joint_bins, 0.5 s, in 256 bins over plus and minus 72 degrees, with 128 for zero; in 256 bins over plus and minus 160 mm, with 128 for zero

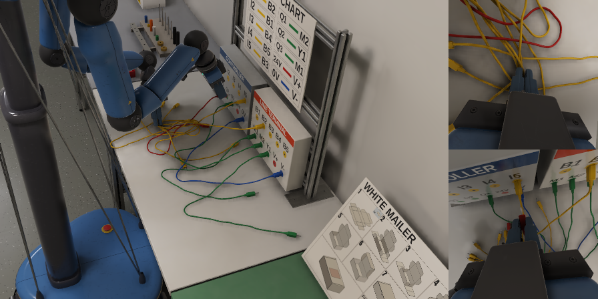R joints -28 4 113 -11 -95 25, 491 -44 198, 41 0 -91, 0 -100 0, 11. L joints 1 -18 97 37 -84 -99, 307 89 23, -2 -59 -81, -100 3 0, 5. Torso joints 789. Base. Camera -98 -1372 1182, 32 69 -65, 92 -38 5

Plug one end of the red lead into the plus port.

146 118 140 134 132 111 0 128 128 128 128 128 128 1 128 128 128 128
